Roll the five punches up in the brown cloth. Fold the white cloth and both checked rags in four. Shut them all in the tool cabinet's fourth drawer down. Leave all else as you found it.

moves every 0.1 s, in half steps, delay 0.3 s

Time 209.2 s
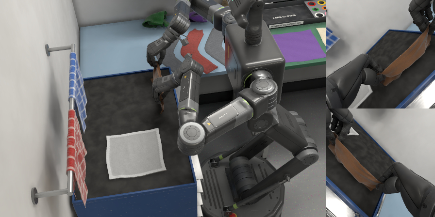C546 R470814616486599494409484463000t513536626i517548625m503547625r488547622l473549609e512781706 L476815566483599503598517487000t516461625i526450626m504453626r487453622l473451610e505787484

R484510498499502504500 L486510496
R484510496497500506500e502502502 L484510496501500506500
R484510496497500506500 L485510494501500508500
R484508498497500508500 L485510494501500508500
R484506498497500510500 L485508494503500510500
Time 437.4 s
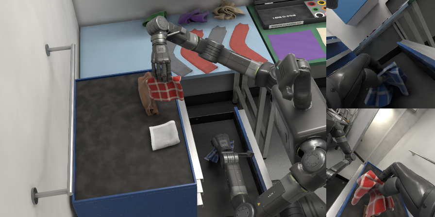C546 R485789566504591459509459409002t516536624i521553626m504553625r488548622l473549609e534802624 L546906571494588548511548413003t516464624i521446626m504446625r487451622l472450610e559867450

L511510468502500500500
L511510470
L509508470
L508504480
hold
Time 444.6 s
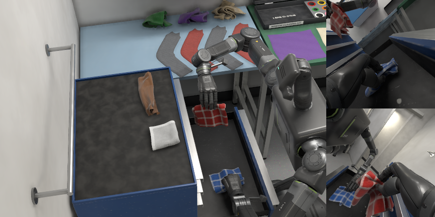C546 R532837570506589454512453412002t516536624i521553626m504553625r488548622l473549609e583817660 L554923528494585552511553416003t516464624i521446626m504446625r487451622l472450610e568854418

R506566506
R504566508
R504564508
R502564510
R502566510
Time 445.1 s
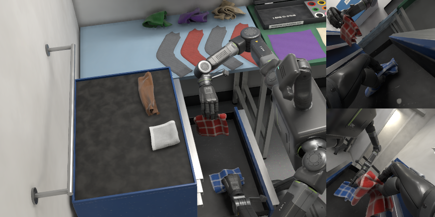C546 R534855571506588454511453412002t516536624i521553626m504553625r488548622l473549609e585817661 L554923528494585552511553416003t516464624i521446626m504446625r487451622l472450610e568854418

R504566508
R504566508
R504564510
R502566510
R502564508e488518494
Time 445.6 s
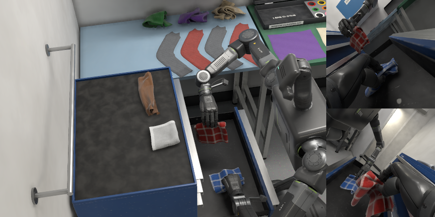C546 R534870573507588454512453412002t516536624i521553626m504553625r488548622l473549609e584820660 L554923528494585552511553416003t516464624i521446626m504446625r487451622l472450610e568854418

R502558508
R502548506
R504538506
R504526504
R502512502
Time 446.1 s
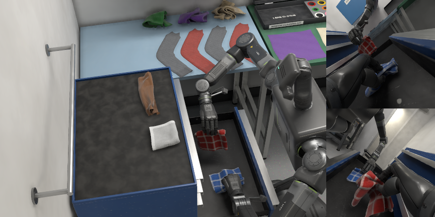C546 R534887576506588453512453412002t516536624i521553626m504553625r488548622l473549609e582825659 L553923528494585552511553416003t516464624i521446626m504446625r487451622l472450610e568853418

hold
hold
hold
hold
hold
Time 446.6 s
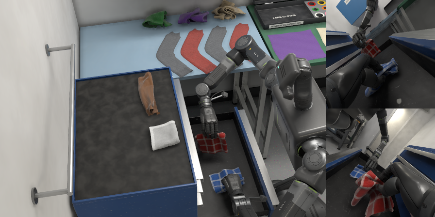C546 R535894577506588454512453412002t516536624i521553626m504553625r488548622l473549609e581827659 L554923528494585552511553416003t516464624i521446626m504446625r487451622l472450610e568853418

hold
R500498498
hold
hold
hold
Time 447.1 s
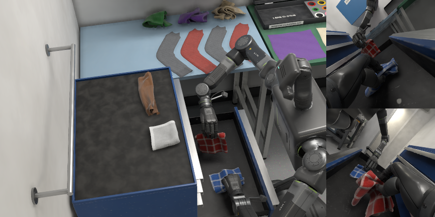C546 R535894577506588454512453412002t516536624i521553626m504553625r488548622l473549609e581827659 L554923528494585552511553416003t516464624i521446626m504446625r487451622l472450610e568853418

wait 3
L502494500
L502488502
L500480506
L500476510
L500474510
L502474510502500502500
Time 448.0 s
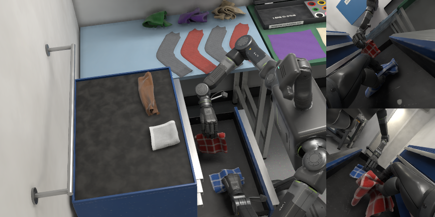C546 R535894577506588454512453412002t516536624i521553626m504553625r488548622l473549609e581828659 L554922528494585552511553416003t516464624i521446626m504446625r487451622l472450610e568853418

L500472510
L500474510
L500474508
L502480506
L502484506
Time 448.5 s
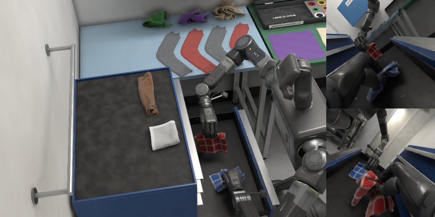C546 R535894577506588454512453412002t516536624i521553626m504553625r488548622l473549609e581828659 L553917531493585553511553416003t516464624i521446626m504446625r487451622l472450610e569853417

L502488504
L500492502
hold
hold
hold
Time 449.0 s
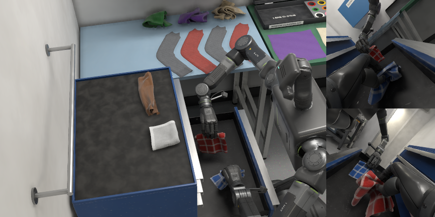C546 R535894577506588454512453412002t516536624i521553626m504553625r488548622l473549609e581828659 L553912533493585553511553416003t516464624i521445626m504446625r487451622l472450610e569853417

L502498498
hold
L500496498
L498490496496500500500
L494482494492500498500
L488474492488500498500
L484470488486500498500
L484468486484500498500
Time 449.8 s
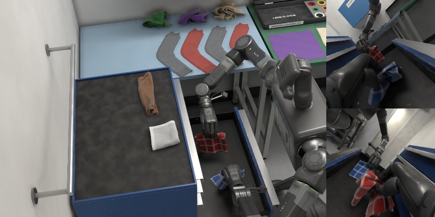C546 R535894577506588454512453412002t516536624i521553626m504553625r488548622l473549609e581828659 L553911533493585552511553416003t516464624i521445626m504446625r487451622l472450610e568852417

L484468484484500496500
L486470482484500496500
L486472478484500498500
L485474476482500498500
L485476474482500498500
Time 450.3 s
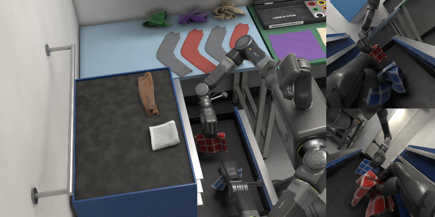C546 R535894577506588454512453412002t516536624i521553626m504553625r488548622l473549609e581828659 L549905530495591542512542410003t516464624i521446626m504446625r487451622l472450610e563844416

L490478478484500498500
L494482480488500498500
L494486484492500498500
L496490490494500500500
L498494496
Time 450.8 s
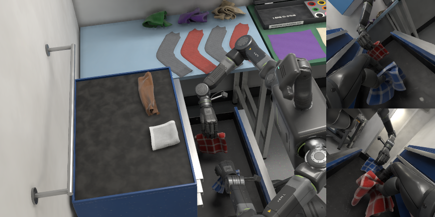C546 R535894577506588454512453412002t516536624i521553626m504553625r488548622l473549609e581828659 L546900524496596528513529405003t516464624i521446626m504446625r488451622l472450610e558831416

hold
hold
hold
hold
hold
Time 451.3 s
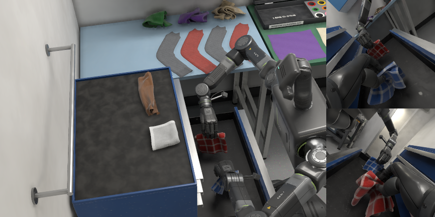C546 R535894577506588454512453412002t516536624i521553626m504553625r488548622l473549609e581828659 L545898522497597524513524404003t516464624i521446626m504446625r488451622l472450610e557826416

hold
hold
hold
hold
hold
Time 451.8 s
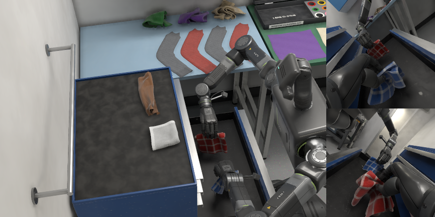C546 R535894577506588454512453412002t516536624i521553626m504553625r488548622l473549609e581827659 L545898522497597524513524404003t516464624i521446626m504446625r488451622l472450610e557826416

hold
hold
hold
hold
hold
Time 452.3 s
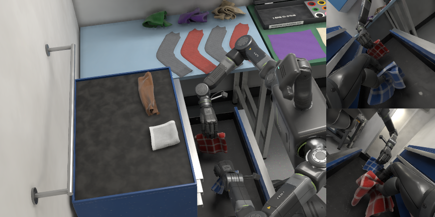C546 R535894577506588454512453412002t516536624i521553626m504553625r488548622l473549609e581827659 L545898522497597524513524404003t516464624i521446626m504446625r488451622l472450610e557826416

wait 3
L502498498
L502498496
L502498490498500500500
L502498484496500498500
L501498476492500498500
L501498472490500498500
L501496468490500498500
L503496468490500498500
L503498468490500498500
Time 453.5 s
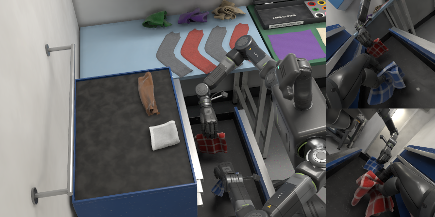C546 R535894577506588454512453412002t516536624i521553626m504553625r488548622l473549609e581827659 L544898519497598520513521403003t516464624i521446626m504446625r488451622l472450610e557823416

L503498468488500498500
L501498468488500498500
L501498468488500498500
L501498468490500498500
L501498468490500500500e510488490
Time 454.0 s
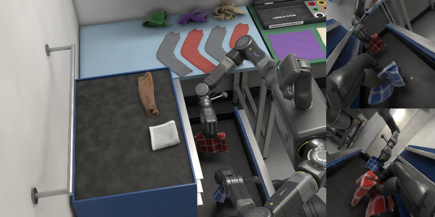C546 R535894577506588454512453412002t516536624i521553626m504553625r488548622l473549609e581828659 L545898511499599512513512402003t516464624i521446625m504446625r488451622l472450610e557816414

L501500470488500498500e512496486
L503504474484500498500e502500500
L502512488476500497500e480498520
L504520502472502497500
L506520516474502497500
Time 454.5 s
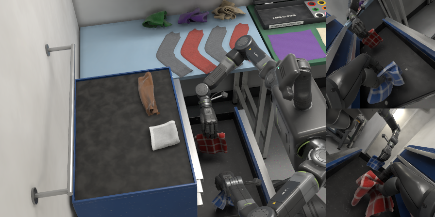C546 R535894577506588454512453412002t516536624i521553626m504553625r488548622l473549609e581828659 L545898504500600503513503401003t516464624i521446625m504446625r488451622l472450610e559812412

L513514524482500498500
L517510528486500498500
L519508526490500500500
L519508526492500500500
L519506526492500500500
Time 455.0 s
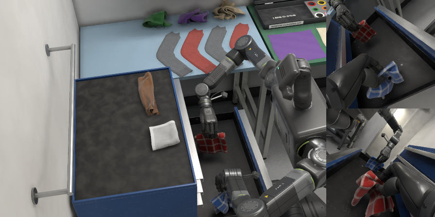C546 R535894577506588454512453412002t516536624i521553626m504553625r488548622l473549609e581828659 L546903505503599483513483402003t516464624i521446625m504447625r488451622l472450610e552813420

L519506528490500498500
L519508528490500498500
L517510528492500498500
L512508522494500500500
L508504514
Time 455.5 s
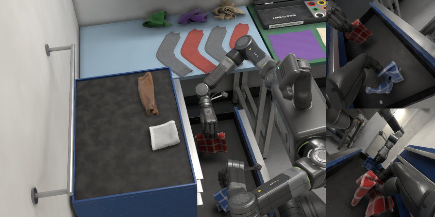C546 R535894577506588454512453412002t516536624i521553626m504553625r488548622l473549609e581828659 L550905511504597475512475404003t516464624i521446625m504447625r488451622l472450610e546816429

hold
hold
hold
hold
hold
L502498496
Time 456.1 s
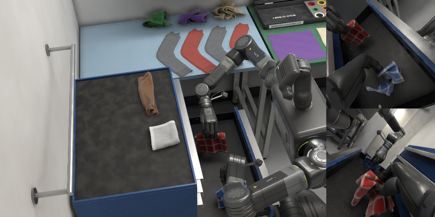C546 R535894577506588454512453412002t516536624i521553626m504553625r488548622l473549609e581828659 L552906515504596472512471405003t516464624i521446625m504447625r488451622l472450610e543818436

hold
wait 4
L504504510496500500500
L506510522492500498500
L511514530490500498500
L509512530490500500500
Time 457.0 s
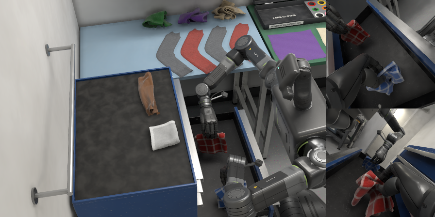C546 R535894577506588454512453412002t516536624i521553626m504553625r488548622l473549609e581828659 L552906515504596472512471405003t516464624i521446625m504447625r488451622l472450610e543818435

L509514528492500500500e487520542
L507514526492500500500e495538534
L505516526494500498500e501552524
L503518526494500500500e502554522
L499520524496500500500e501540528
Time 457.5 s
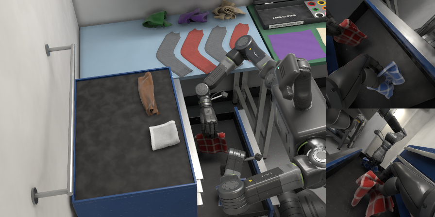C546 R535894577506588454512453412002t516536624i521553626m504553625r488548622l473549609e581828659 L554910521505593464512464408003t516464624i521446625m504447625r488451622l472450610e539821446

L499518524496500500500
L499518524496500500500
L501520524496500500500
L499520524496500500500
L497518524496500500500
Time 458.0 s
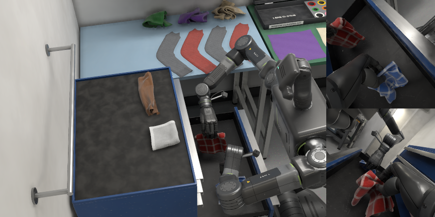C546 R535894577506588454512453412002t516536624i521553626m504553625r488548622l473549609e581828659 L554914527506592460512460409003t516464624i521446625m504447625r488451622l472450610e539831452

L497516526496500500500
L499514526496500500500
L499512528496500500500
L499510528
L499510526498500500500
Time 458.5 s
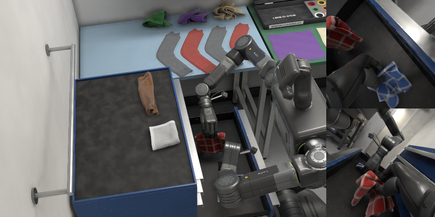C546 R535894577506588454512453412002t516536624i521553626m504553625r488548622l473549609e581828659 L553919533506590457512456411003t516464624i521446625m504447625r488451622l472450610e539835460

L498508522498500500500e505520524
L498506516e508524516
L500504510e508524508
L500502504500500500500e506516504
hold
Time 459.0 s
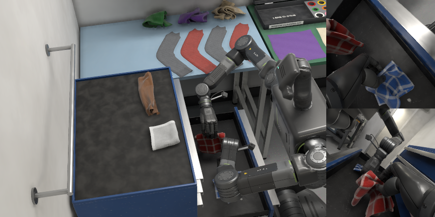C546 R535894577506588454512453412002t516536624i521553626m504553625r488548622l473549609e581828659 L552922540506589454512453412003t516464624i521446625m504447625r488451622l472450610e539839468

L500498500
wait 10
L502496502
L502496504t500493498i499503499m500498500r499495501l499495501e504514502
L500496506t499506500i500490500m500487500r499483501l498486501e508520500
L500496506t499516501i500480500m500484500r500478501l499478500e510524498
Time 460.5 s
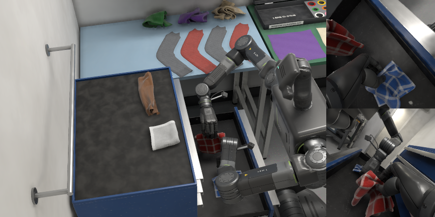C546 R535894577506588454512453412002t516536624i521553626m504553625r488548622l473549609e581828659 L552923541506588454511453412003t516464624i521446625m504447625r488451622l472450610e540842469

L500494506t499518501i500480500m500486500r501480499l501479499e508518500
L502496506502500500500t500512500i500488500m500489500e508518500
L500496506l501494499e508518500
L500496506t500501500e508518502
L500494506r500499500l500499500e508518504
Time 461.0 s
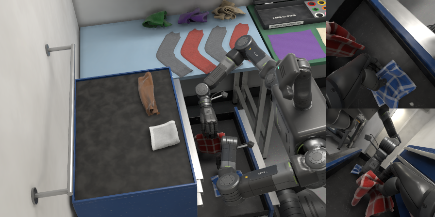C546 R535894577506588454512453412002t516536624i521553626m504553625r488548622l473549609e581828659 L552922543507588454511453412032t515477625i521429626m504431625r487429623l471429610e542846469

L500494506e508516502
Le506512502
hold
hold
hold
